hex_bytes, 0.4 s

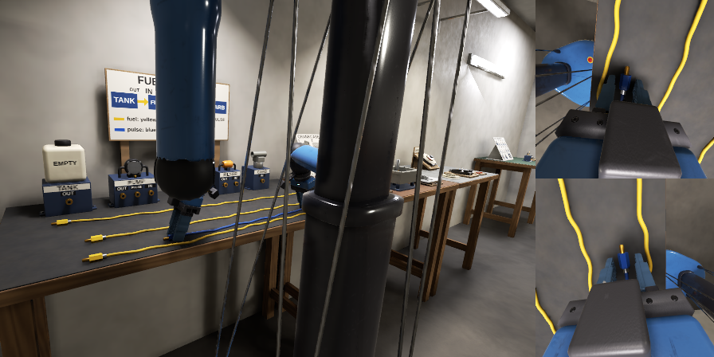R 172 329 1071, 25 95 20, 64 0 -77, 36. L -236 329 744, -25 95 -20, -61 1 79, 34. Base. Camera 1206, 1 21 98, 100 -6 0

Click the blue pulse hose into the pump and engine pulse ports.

800800800800800800FF5800800800800800800FFF800800800
